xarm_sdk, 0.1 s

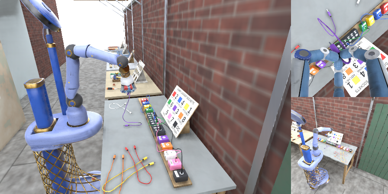R 448 -52 1190, 17 36 -92, 87 38 31, 3, tips 0 -11 129, 10 4 135, -6 1 132. Base. Camera 344 -1199 1618, 17 91 -38, 98 -19 -2
arm.set_servo_cartesian([448.1, -52.4, 1189.5, 161.0, -14.6, 118.5])
arm.set_gripper_position(15)
arm.move_thumb(0.0, -10.8, 129.2)
arm.move_index(10.4, 3.6, 135.2)
arm.move_middle(-6.0, 0.7, 132.5)
base.move(0.0, 0.0, 0.0)

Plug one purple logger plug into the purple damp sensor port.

arm.set_servo_cartesian([463.2, -97.2, 1138.3, 152.1, -8.3, 119.8])
arm.set_gripper_position(25)
arm.move_thumb(0.0, -2.9, 124.5)
arm.move_index(-11.1, -6.5, 115.3)
arm.move_middle(12.9, -7.4, 116.0)
base.move(-0.1, 0.0, 0.0)
